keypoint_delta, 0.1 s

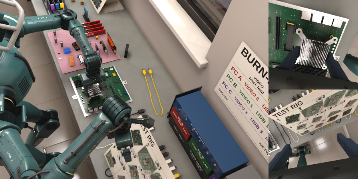R 54 807 382, 17 98 4, 22 0 -98, 110. L -87 1100 797, 0 100 0, -91 1 -41, 63. Base. Camera 1170, 9 80 59, 99 -11 0

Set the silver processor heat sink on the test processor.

R500500500 L500500500509500504491500496 B500500500
